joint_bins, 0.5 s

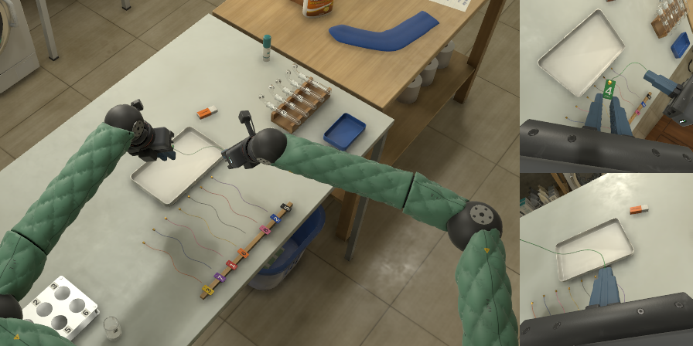R joints 92 8 -90 78 -107 51 -145, 920 294 139, 45 52 -73, 69 -72 -9, 0. L joints 101 64 -92 92 107 -72 -156, 861 440 196, 28 -37 -88, -10 -93 36, 14. Torso joints 572. Camera -207 227 1559, 60 -1 -80, 3 -100 3

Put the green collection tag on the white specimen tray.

117 90 127 55 138 121 107 0 123 119 114 111 92 136 141 0 129
